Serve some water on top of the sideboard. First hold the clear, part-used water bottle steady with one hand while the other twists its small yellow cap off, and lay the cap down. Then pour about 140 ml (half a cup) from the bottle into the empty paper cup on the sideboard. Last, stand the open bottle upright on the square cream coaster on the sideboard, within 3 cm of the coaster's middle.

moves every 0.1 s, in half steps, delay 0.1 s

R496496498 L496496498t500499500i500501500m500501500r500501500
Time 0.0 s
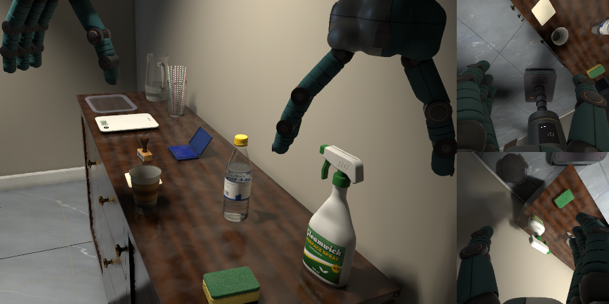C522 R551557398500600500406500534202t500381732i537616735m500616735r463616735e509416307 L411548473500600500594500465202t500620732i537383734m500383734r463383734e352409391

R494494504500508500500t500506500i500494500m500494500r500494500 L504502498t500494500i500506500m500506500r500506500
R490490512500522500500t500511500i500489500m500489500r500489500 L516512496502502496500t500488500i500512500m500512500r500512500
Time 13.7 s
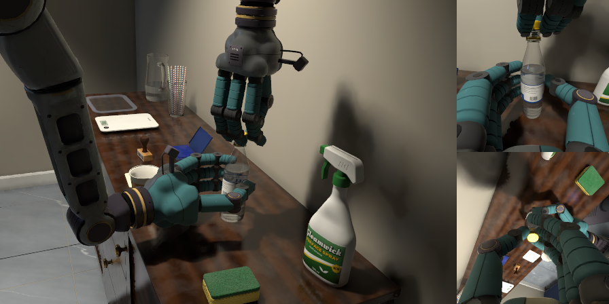C522 R511581469500600500447500415015t500477731i537499730m500520735r463514734e503467360 L507612471581500558558500419050t500540731i537464733m500462734r463462734e420505388

R500472496
R510454492
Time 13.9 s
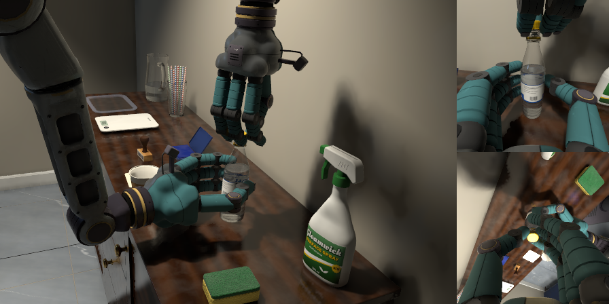C522 R511580469501600500447500415015t500477731i537500731m500520735r463514734e503465360 L507612471581500558558500419050t500540731i537464733m500462734r463462734e420505388

R531446481m500487495
R557458470
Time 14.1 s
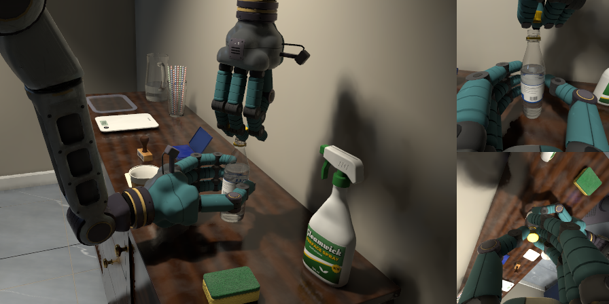C522 R513575469501600500447500415015t500477731i537500731m500520735r463514734e504462358 L507612471581500558558500419050t500540731i537464733m500462734r463462734e420506388

R581494460500500502500t500515493i500499499m500486494r500487494
R587534455t500518493i500498499m500485494r500485494
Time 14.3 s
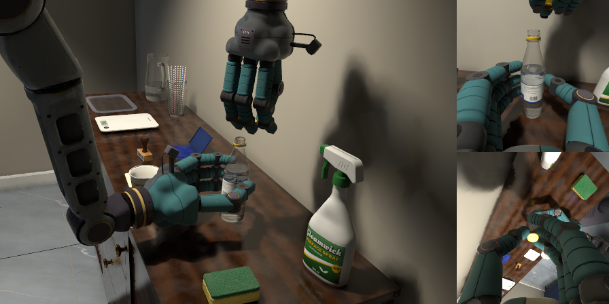C522 R518571466501600500447501415015t500477731i537500731m500520735r463514734e505461356 L507612471581500558558500419050t500540731i537464733m500462734r463462734e420506388

R571574462500500502500t500521491i500497498m500483493r500484493e532562485
R549598475
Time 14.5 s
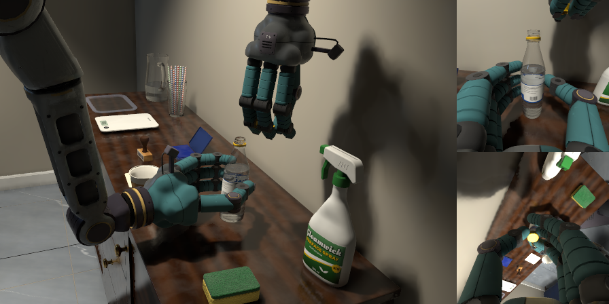C522 R530577461500600500447500415014t500477731i537499730m500520734r463514734e511467352 L507612471581500558558500419050t500540731i537464733m500462734r463462734e420506388

R526612483i500498499
R514614492 L496496500500500500500
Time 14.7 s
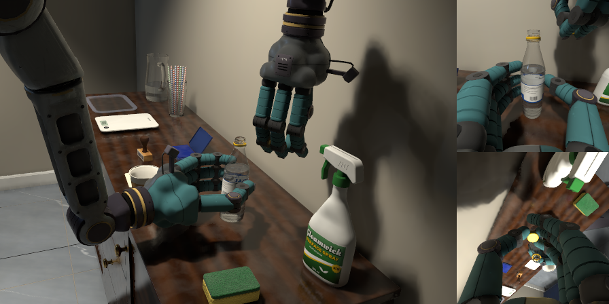C522 R535589459498600500447499415014t500478731i537497729m500520734r463514734e512475353 L507612471581500558558500419050t500540731i537464733m500462734r463462734e420505388

R506616494
R504614496
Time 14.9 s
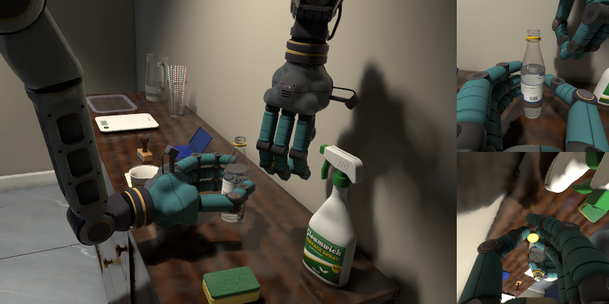C522 R536602458498600499447498415014t500478731i537496729m500520734r463514734e512482354 L507612471581500558558500419050t500540731i537464733m500462734r463462734e420505388

R502606496e494580514 Le498510502
R500592498
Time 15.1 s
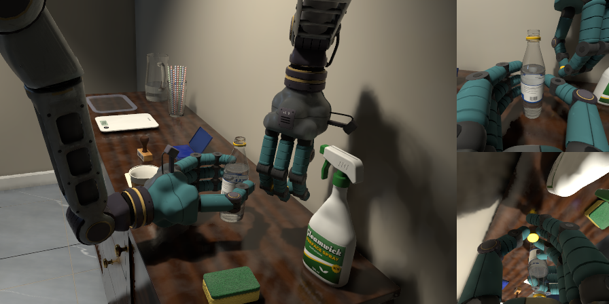C522 R537611457498600499447498415014t500478731i537496729m500520734r463514734e512486355 L507612471581500558558500419050t500540731i537464733m500462734r463462734e420505388

R498570498 L500496498
R496548500
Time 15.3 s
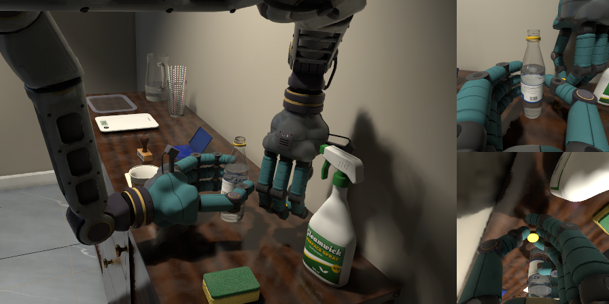C522 R538622457499600499447498415014t500478731i537496729m500520734r463514734e511494356 L507612471581500558558500419050t500540731i537464733m500462734r463462734e420505388

R496532498 L498496498
R496522498
